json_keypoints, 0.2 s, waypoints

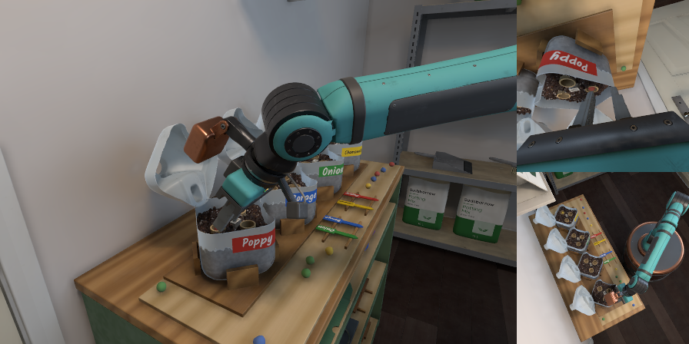R 536 527 164, 54 18 -82, -33 95 0, 29. Camera 124 787 436, 73 -59 -36, -64 -77 -2
{"arm": {"points": [470.2, 504.6, 262.4, 543.6, 503.5, 164.3, 527.6, 549.8, 164.1]}}

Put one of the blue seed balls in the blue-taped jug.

{"arm": {"points": [415.1, 519.1, 246.0, 488.2, 518.0, 147.8, 472.2, 564.3, 147.6]}}
